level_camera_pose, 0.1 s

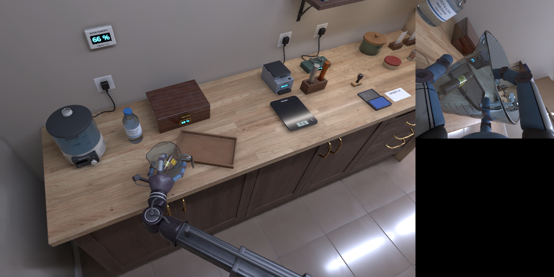R -151 864 587, 7 5 100, 81 -58 -2, 91, tips 0 -70 146, 16 9 141, -59 39 146. Camera 1934, 1 78 62, 100 -1 0
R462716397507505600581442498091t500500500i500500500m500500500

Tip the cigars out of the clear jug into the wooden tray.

R478716405513505599571430494075t500521502m520473501
